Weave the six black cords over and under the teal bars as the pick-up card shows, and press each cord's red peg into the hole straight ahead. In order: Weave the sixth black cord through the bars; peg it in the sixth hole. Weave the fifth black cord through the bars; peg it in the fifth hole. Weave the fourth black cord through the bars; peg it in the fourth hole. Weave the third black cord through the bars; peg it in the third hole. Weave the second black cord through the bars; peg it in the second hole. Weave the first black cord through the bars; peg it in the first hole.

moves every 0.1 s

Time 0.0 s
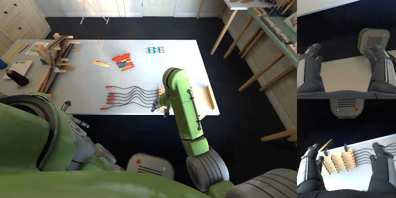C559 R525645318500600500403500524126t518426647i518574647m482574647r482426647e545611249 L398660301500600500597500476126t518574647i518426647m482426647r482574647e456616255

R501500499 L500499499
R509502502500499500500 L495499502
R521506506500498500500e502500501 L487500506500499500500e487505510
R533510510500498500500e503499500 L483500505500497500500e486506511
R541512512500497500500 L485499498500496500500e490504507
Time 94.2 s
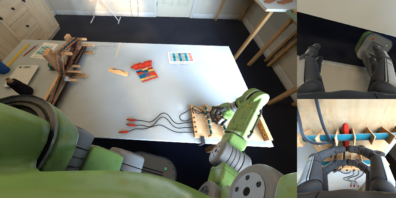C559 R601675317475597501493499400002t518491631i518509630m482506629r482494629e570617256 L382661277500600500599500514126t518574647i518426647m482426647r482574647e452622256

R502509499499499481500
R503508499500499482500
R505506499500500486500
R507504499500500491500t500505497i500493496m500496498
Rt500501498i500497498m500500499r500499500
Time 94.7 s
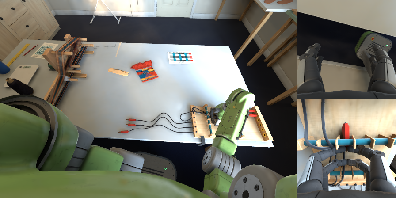C559 R604678317499600500494500400002t518491631i518510631m482506629r482494629e563622252 L382661277500600500599500514126t518574647i518426647m482426647r482574647e453622256

Rt500494500i500504499m500507501r500492501
Rt500490500i500509500m500512502r500487501
Rt500489501i500511501m500512502
Rt500493500i500507501
Rt500498500
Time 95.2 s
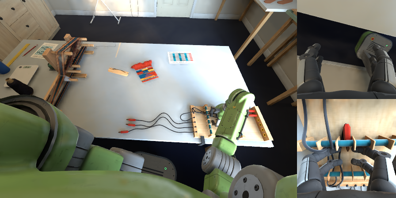C559 R604678317499600500494500400023t518480631i518519631m482519631r482482630e563622252 L382661277500600500599500514126t518574647i518426647m482426647r482574647e452622256

hold
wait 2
R500498499
R499489499
R499479499
R500475500
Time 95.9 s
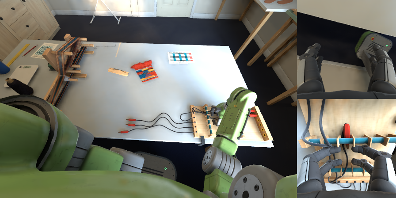C559 R604674317500600500494500400022t518481631i518519631m482520631r482481630e563620252 L382661277500600500599500514126t518574647i518426647m482426647r482574647e452622256

R503478499
R510484498
R519490498
R530496498
R537500498
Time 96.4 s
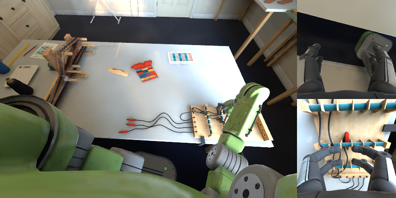C559 R611667316499600500494500400022t518481631i518519631m482520631r482481630e567616255 L382661277500600500599500514126t518574647i518426647m482426647r482574647e453622256

R535501498500500499500
R527501498
R515500498
hold
R500499499
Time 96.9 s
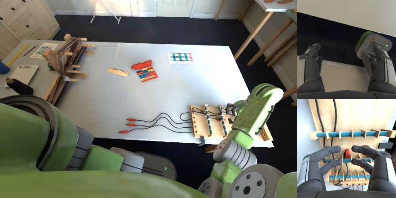C559 R623668316500600500494500400022t518481631i518519631m482520631r482481630e573615258 L382661277500600500599500514126t518574647i518426647m482426647r482574647e452622256

hold
hold
R499511498500498500500
R499522498500497500500
R499524498500497500500
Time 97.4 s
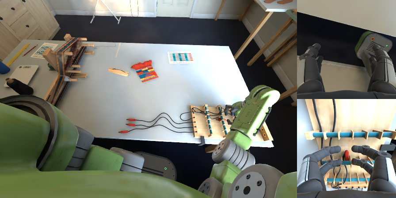C559 R623672315500600500496500400022t518481631i518519631m482520631r482481630e573617258 L382661277500600500599500514126t518574647i518426647m482426647r482574647e452622256

R499518499
R499513499500499500500
R499510499
R499506499
hold
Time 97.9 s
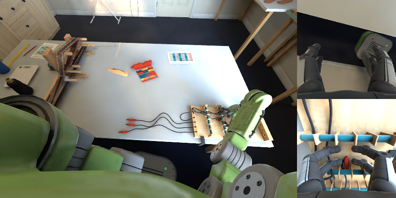C559 R622679315500600499498499400022t518481631i518519631m482520631r482481630e572619257 L382661277500600500599500514126t518574647i518426647m482426647r482574647e452622256

hold
Rt500505500i500497500m500497500r500502501
Rt500507500i500495500m500495500r500504501
Ri500495500m500495500r500505501
Rt500504500i500495500m500495500r500505500
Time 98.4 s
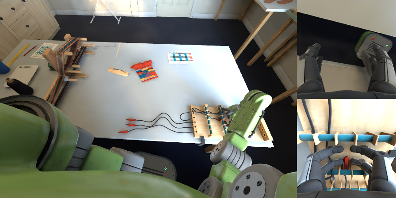C559 R622679315500600500498500400011t518487631i518515631m482515631r482485631e572620257 L382661277500600500599500514126t518574647i518426647m482426647r482574647e452622256

Rt500503500i500494500m500495500r500506500
Ri500495500m500495500r500506500
Rt500503500i500494500m500499500r500506500
Rt500503500i500494500m500500499r500501499
Rt500504500i500494500
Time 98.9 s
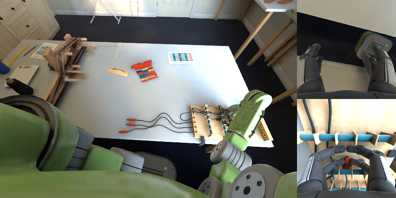C559 R622679315500600500498500400000t518491631i518507631m482514631r482488632e572620257 L382661277500600500599500514126t518574647i518426647m482426647r482574647e452622256

Rt500504499i500494499
Rt500504499i500494499
Rt500505499
hold
Rt500506499
Rt500506498
R500499499500500499500t500502498i500495497m500498499r500502499
R503496499500502495500t500504496i500491495m500494498r500506497
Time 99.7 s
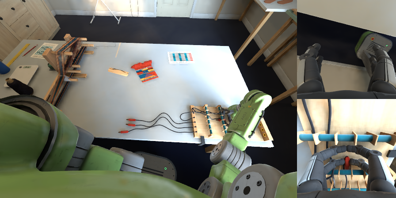C559 R622679315501600499498499400000t518494633i518506633m482514631r482488631e572620257 L382661277500600500599500514126t518574647i518426647m482426647r482574647e452622256

R506492499500504491500t500505495i500490493m500493497r500507496
R505491499500503486500i500490494r500507497
R503491499500502483500t500506496i500490494m500493497
R502490500499501481500m500493496r500507496
R502490500499500481500
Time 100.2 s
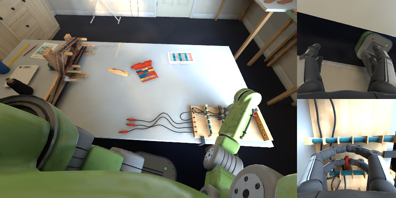C559 R626674315528596498494500400000t518494632i518505632m482513631r482489631e566622254 L382661277500600500599500514126t518574647i518426647m482426647r482574647e452622256

R502490500499500482500
R504490499499500483500
R510488499499500487500t500504497i500493496m500496498r500505498
R516487499500501494500t500503497i500494496r500504498
R517489499504510507500
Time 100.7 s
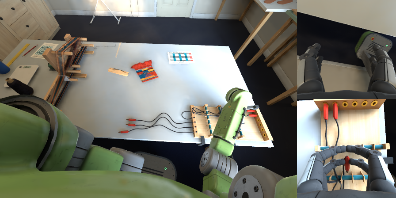C559 R631668315547588497492501400000t518493631i518505632m482513631r482489631e562624251 L382661277500600500599500514126t518574647i518426647m482426647r482574647e453622256

R514493498507519519500i500495496
R512495497510526525500t500503498
R510497497511530527500
R508498497511534523500t500502498
R508497497510537518500i500496497
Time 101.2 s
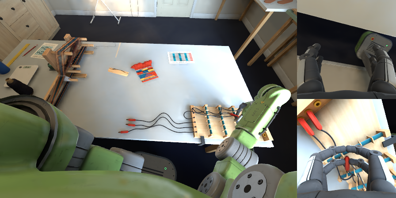C559 R635667314506600501441505419000t518493631i518505631m482513631r482489631e576617259 L382661277500600500599500514126t518574647i518426647m482426647r482574647e452622256

R507498497508540511500
R507499497505542506500
R506500498503543503500
R507499498502543502500t500502499
R506499498502543503500i500497498
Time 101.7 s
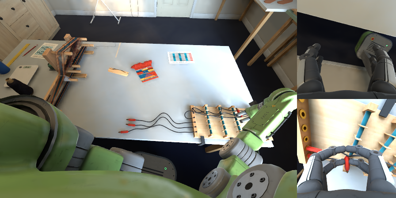C559 R639667313500600508401502483000t518493631i518505631m482513631r482489631e581619259 L382661277500600500599500514126t518574647i518426647m482426647r482574647e452622256

R506499498503543504500t500501499
R507500499503543504500
R507500499503543504500
R507499500503542504500
R506499499503542505500
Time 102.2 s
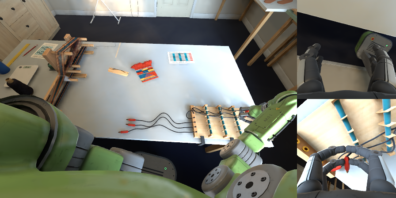C559 R643667314501599513418493557000t518492631i518505631m482513631r482489631e583622259 L382661277500600500599500514126t518574647i518426647m482426647r482574647e452622256

R507499500503543506500
R507499500503543506500
R508499500503543507500
R508500500504542507500
R508505500507538507500i500498498
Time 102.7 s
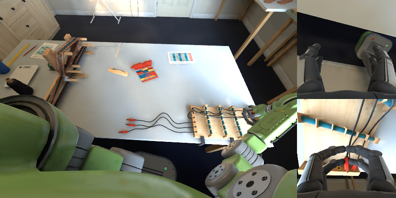C559 R647667314501598519481482597000t518492631i518505631m482513631r482489631e586624259 L382661277500600500599500514126t518574647i518426647m482426647r482574647e452622256

R507512499511532506500
R505517498514520504500
R503518498514508501500t500501499
R501512499509501500500t500502499i500496498
R500504500504500499500t500504498i500493497m500493497r500507497
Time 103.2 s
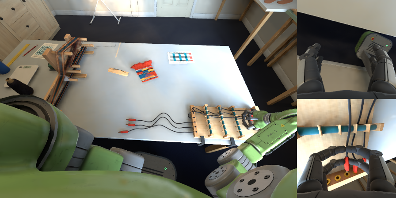C559 R649674315502593537506463593000t518492630i518505630m482513631r482489631e583631252 L382661277500600500599500514126t518574647i518426647m482426647r482574647e452622256

Rt500505497i500492496m500493496r500507496
R499500499i500492496
Rt500506498i500492496
hold
R500499499
R504499498501500501500t500506497
R508499497i500491495
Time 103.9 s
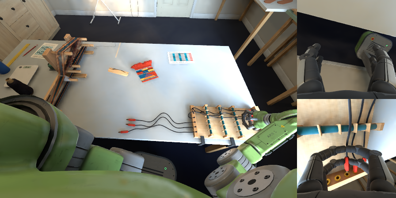C559 R650675314502593537506462593000t518494631i518505631m482513631r482489631e583631252 L382661277500600500599500514126t518574647i518426647m482426647r482574647e452622256

R509499497t500506497i500490495
R508499499
R505499499
hold
hold
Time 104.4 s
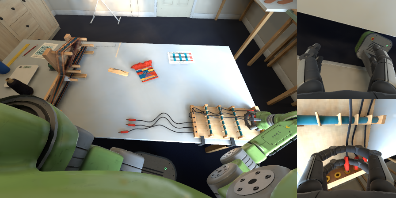C559 R653675314502593538506462592000t518494631i518505632m482513631r482489631e586630252 L382661277500600500599500514126t518574647i518426647m482426647r482574647e452622256

hold
R508500499500501498500
R515500499500502495500
R518499498500502495500
R516499498500502496500
R515498498500502496500
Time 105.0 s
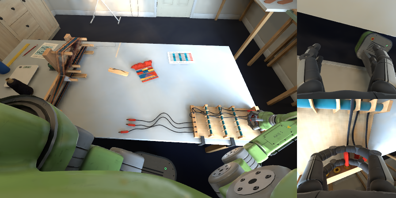C559 R658675314507592538506462592000t518494631i518505632m482513631r482489631e588629253 L382661277500600500599500514126t518574647i518426647m482426647r482574647e452622256

R513498498
R510498498
R508498498
hold
hold
R504498499
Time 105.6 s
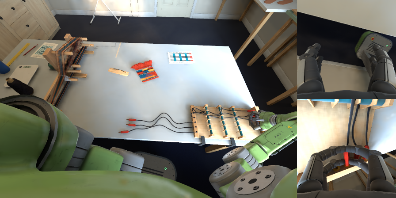C559 R660675314509592537506462592000t518494631i518505632m482513631r482489631e589629253 L383662277500600500599500514126t518574647i518426647m482426647r482574647e453622256

R500498499
Rt500502497i500496496m500496497r500503497
Rt500493500i500507499m500502499r500497499
R501498498t500487500i500514499m500506500r500492500
Rt500488501i500515500m500507500r500492500
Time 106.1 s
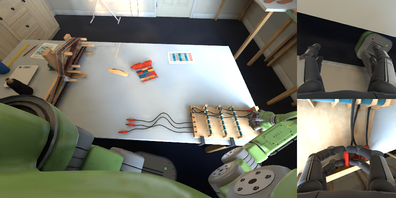C559 R660675314510592537506462592005t518488631i518509630m482515630r482486630e587629253 L382661277500600500599500514126t518574647i518426647m482426647r482574647e452622256

Rt500493499i500514500
Rt500498499i500506500m500502500
Ri500501500
R499497499
R498488499
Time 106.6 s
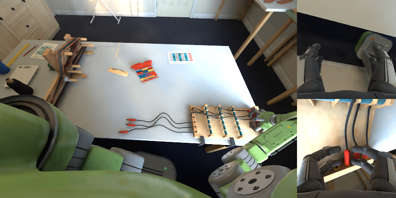C559 R660675314510592537506462592023t518481630i518520630m482519631r482481630e587629253 L382661277500600500599500514126t518574647i518426647m482426647r482574647e452622256

R497479500
R492475500499499500500
R486477500497497500500
R478484501494492500500
R471491502490487500500
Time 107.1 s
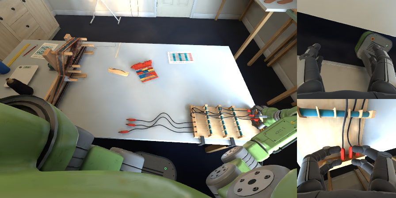C559 R654664314509594534501466594023t518481630i518520630m482519630r482480630e586628254 L382661277500600500599500514126t518574647i518426647m482426647r482574647e452622256

R458497504484479500500
R446499505480472500500
R437501505480468500500
R432501505483466500500
R430501505489464499500
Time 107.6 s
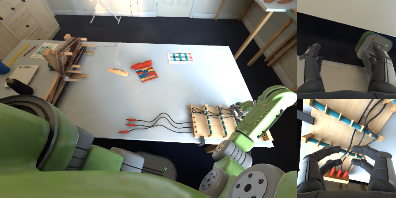C559 R626664316500600506455495589023t518481630i518520630m482519630r482480630e575625259 L382661277500600500599500514126t518574647i518426647m482426647r482574647e452622256

R430501504494463500500
R431501503497464500500
R431501503499464501500
R430501503500464501500
R430502502500464501500
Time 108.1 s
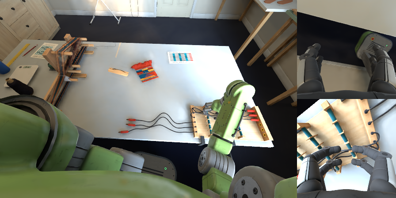C559 R590664318501600501410500544023t518481630i518520630m482519630r482480630e559625252 L382661277500600500599500514126t518574647i518426647m482426647r482574647e453622256

R431502501499464501500
R431501501499464501500
R431501500500465501500
R432501499500466501500
R433501499500465501500
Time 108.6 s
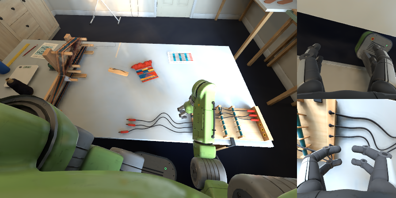C559 R555665319501600500401501483023t518481630i518520630m482519630r482480630e551625246 L382661277500600500599500514126t518574647i518426647m482426647r482574647e453622256

R432501498500465501500
R432501497500465501500
R431501497500464501500
R431501496500464502500
R431501496500464502500
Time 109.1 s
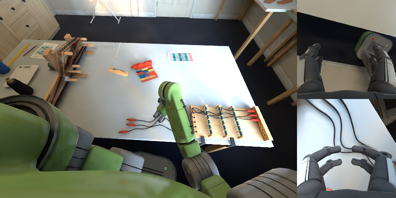C559 R519665319501600500431501428023t518481630i518520630m482519630r482480630e544624249 L382661277500600500599500514126t518574647i518426647m482426647r482574647e453622256

R431501495500464501500
R431501495500464501500
R431502495498466502500
R432504496494470503500
R436506498489480503500
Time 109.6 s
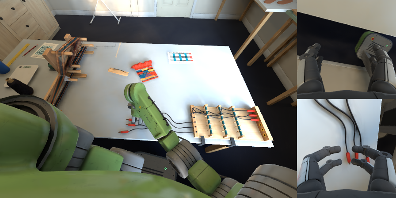C559 R484667317501600496484496401023t518481630i518520630m482519630r482480630e529620260 L383661277500600500599500514126t518574647i518426647m482426647r482574647e453622256

R444508499485489503500
R457507499485496503500
R471505499489499503500
R486502499494500502500
R495500499
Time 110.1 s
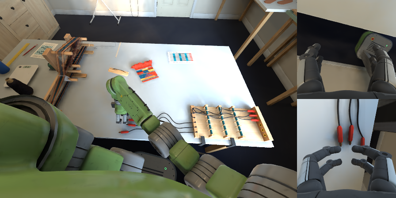C559 R464670316499597475494475403023t518481630i518520630m482519630r482480630e515613273 L383662277500600500599500514126t518574647i518426647m482426647r482574647e453622256

hold
hold
hold
hold
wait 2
R502499500
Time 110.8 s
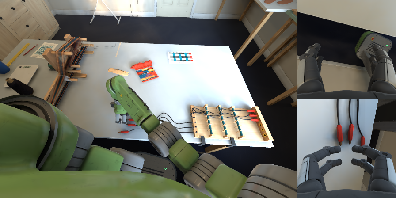C559 R464670316498597475494474403023t518481630i518520630m482519630r482480630e515613273 L383662277500600500599500514126t518574647i518426647m482426647r482574647e453622256

hold
R501500499
hold
hold
R500510502
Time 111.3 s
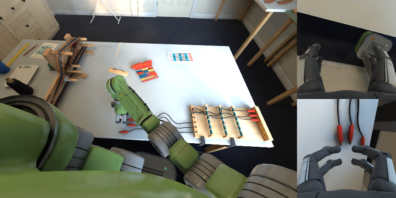C559 R464670316498597475494475403023t518481630i518520630m482519630r482480630e515613273 L383662277500600500599500514126t518574647i518426647m482426647r482574647e453622256

R500520504
R501521504
R501516502
R501513500
R500510499t500503500i500498500m500497500r500502500
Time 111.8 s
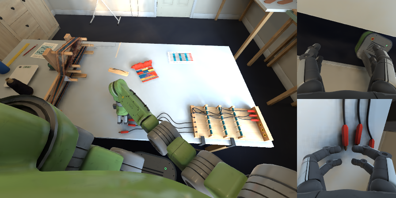C559 R464679318499597474494474404023t518481630i518520630m482519630r482480630e515615275 L383662277500600500599500514126t518574647i518426647m482426647r482574647e453622256

R500506499t500501500i500499500m500498500r500501500
R501504499500500500500t500503499i500496498m500495498r500505498
Rt500502500i500496500m500497500r500504500
Rt500501500i500498499m500498499r500502499
Rt500503499i500496498m500496498r500504498
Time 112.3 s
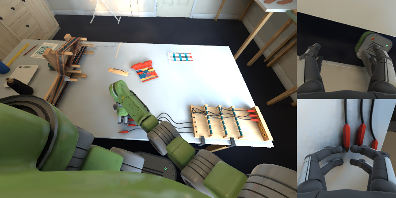C559 R464681318499597475494475403016t518484630i518516630m482515630r482485630e514616275 L383662277500600500599500514126t518574647i518426647m482426647r482574647e453622256

Ri500496498m500495498r500504498
Rt500503499i500496499r500504499
Rt500502500i500497500m500496500r500503500
Rt500502500i500497500m500497500r500503500
Rt500502500i500497500
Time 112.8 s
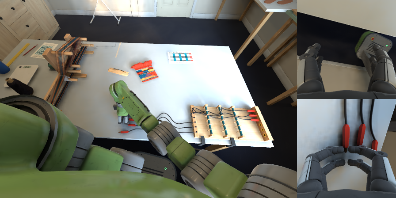C559 R464681318499597474494474403008t518487629i518511628m482509628r482489628e514616275 L383661277500600500599500514126t518574647i518426647m482426647r482574647e453622256

Rt500503500i500497500m500497500r500503500
Rm500498500
Rm500499500
Rt500501501i500499501m500500501r500500501
hold
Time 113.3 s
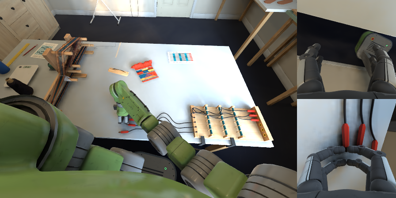C559 R464681318499597474494474404003t518490629i518509629m482507628r482492628e514616275 L383661277500600500599500514126t518574647i518426647m482426647r482574647e453622256

R500494499t500501500i500498500
R500488499i500499499
R501479499i500499499
R502474499t500502500i500498499m500499500r500501500
R506474499503500500500
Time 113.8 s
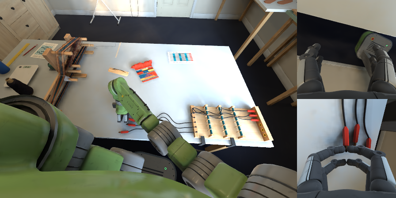C559 R464674318498597475494475403003t518490630i518509629m482507629r482492629e515614275 L383661277500600500599500514126t518574647i518426647m482426647r482574647e453622256

R512479498507500500500i500497499m500498499
R523486497512500499500t500502499r500502499
R533491496516500499500t500503498i500496498m500497499r500503499
R546494496515500499500i500495498m500497499
R558496496510500499500r500503499
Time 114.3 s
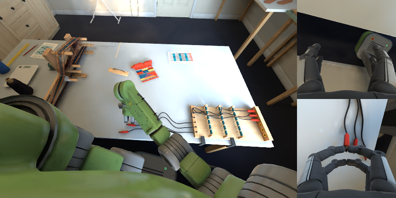C559 R478667318499600496494496400002t518491630i518509629m482506629r482493629e527620262 L383661277500600500599500514126t518574647i518426647m482426647r482574647e453622256

R564498496
R566499496501500499500t500505497i500494497m500496498r500504498
R566500497
R566500496
R567500496
